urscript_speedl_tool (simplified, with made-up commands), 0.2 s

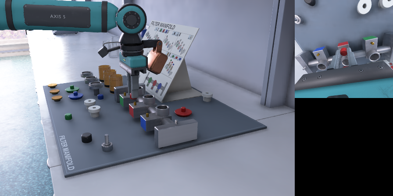R -49 288 828, -1 100 0, -39 0 92, 21. Base. Camera 391, -1 35 94, 100 2 0

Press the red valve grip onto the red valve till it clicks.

speedl(in_tool([-0.002, 0.002, 0.001, 0.00, 0.00, 0.00]), a=5)
rq_move(255)
set_base([0.000, 0.000, 0.00])
